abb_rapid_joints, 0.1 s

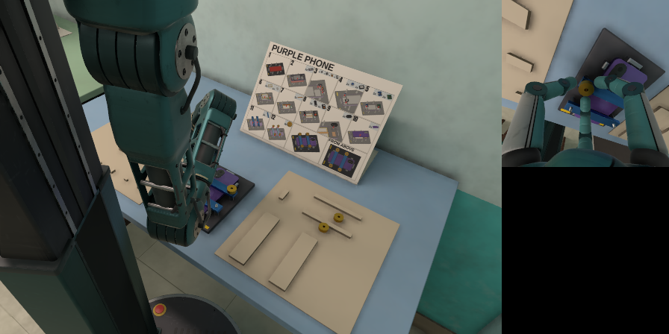R joints -79 -2 119 38 -98 122, 73 306 54, 0 1 -100, 85 -53 -1, 33, tips 0 -24 152, 22 13 152, -22 13 152. Torso joints 731. Base. Camera 212 -382 719, 0 73 -68, 100 5 6
MoveAbsJ [-78.5,-2.1,118.5,37.7,-97.6,122.1], vmax, fine, tool0;
g_MoveTo 33.0;
Set_thumb [0.0,-24.3,152.0];
Set_index [21.7,12.5,152.0];
Set_middle [-21.8,12.6,152.0];
Set_torso [731.0];
Set_base [0.0,0.0,0.0];

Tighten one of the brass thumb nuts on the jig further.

MoveAbsJ [-78.8,-1.7,118.2,37.4,-98.0,122.4], vmax, fine, tool0;
Set_thumb [0.0,-24.5,151.7];
Set_index [21.8,12.2,152.1];
Set_middle [-21.4,12.7,152.0];
Set_base [-0.1,0.0,0.0];
